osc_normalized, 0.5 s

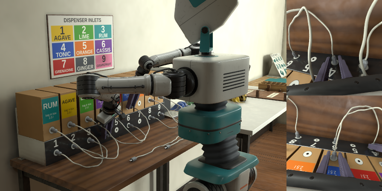R 559 -28 1008, 40 5 -92, -13 99 -1, 30. L 530 171 903, 46 -25 -85, -13 93 -34, 29. Base. Camera -771 1247 1451, 68 -70 -21, -72 -70 -1

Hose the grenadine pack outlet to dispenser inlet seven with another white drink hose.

[-0.096, -0.019, 0.113, -0.009, 0.007, -0.014, 0.54, -0.228, 0.110, 0.356, -0.010, 0.007, 0.014, 0.54, 0.000, 0.000, 0.000]
